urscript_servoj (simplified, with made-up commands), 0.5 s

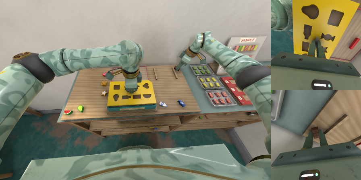R joints 78 39 -66 54 -130 94 112, 640 -353 37, 13 17 -98, -77 63 0, 21. L joints 90 13 -86 102 120 -115 37, 420 -4 101, 0 1 -100, 100 -1 0, 7. Torso joints 285. Base. Camera 159 -5 488, 56 -4 -83, -7 -100 0
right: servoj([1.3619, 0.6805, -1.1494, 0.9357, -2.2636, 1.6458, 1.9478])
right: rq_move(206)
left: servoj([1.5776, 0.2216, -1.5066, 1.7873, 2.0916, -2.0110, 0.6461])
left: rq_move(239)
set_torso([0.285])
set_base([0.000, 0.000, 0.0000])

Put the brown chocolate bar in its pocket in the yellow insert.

right: rq_move(218)
left: servoj([1.5530, 0.2333, -1.5033, 1.7953, 2.0618, -1.9954, 0.6329])
left: rq_move(255)
set_base([0.000, 0.000, 0.0003])
